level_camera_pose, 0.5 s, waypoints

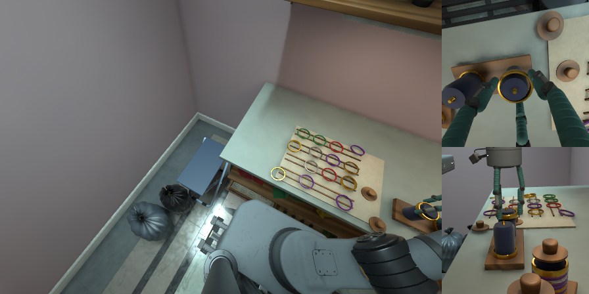R 808 684 100, -1 100 -1, -100 -1 -7, 67. Base. Camera 789, 0 87 49, 100 0 0
R702671275499600499400499493067 B500500500

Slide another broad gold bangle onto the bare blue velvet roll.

R702687275501600499400501493063
